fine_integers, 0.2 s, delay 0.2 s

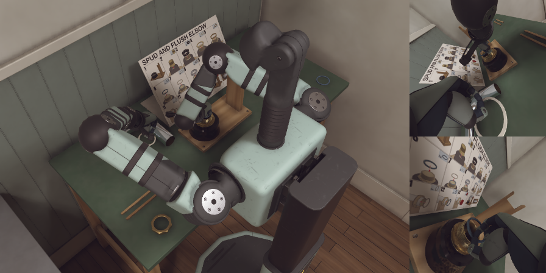R 448 -151 901, 9 -19 -98, 31 -93 21, 0, tips 14 31 91, 16 43 92, 5 38 54, -8 35 48. L 494 57 948, 0 1 -100, -33 94 1, 0, tips 15 -32 91, 16 -43 92, 6 -38 53, -8 -36 47. Base. Camera -239 533 2013, 43 -44 -79, -72 -70 0
44772,-15145,90127,28998,4719,812,0,1443,3093,9064,1637,4325,9187,542,3782,5405,-821,3538,4846,49385,5686,94837,5271,-30970,-87,0,1470,-3173,9060,1595,-4271,9187,571,-3771,5304,-820,-3631,4677,0,0,0

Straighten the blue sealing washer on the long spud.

44732,-15218,89932,29041,4716,893,43,1511,3535,8845,1710,4002,8910,544,3784,5396,-819,3542,4838,49385,5673,94840,5272,-30971,-103,0,1770,-4973,7860,1995,-2671,7987,569,-3773,5294,-818,-3635,4669,-7,-13,3
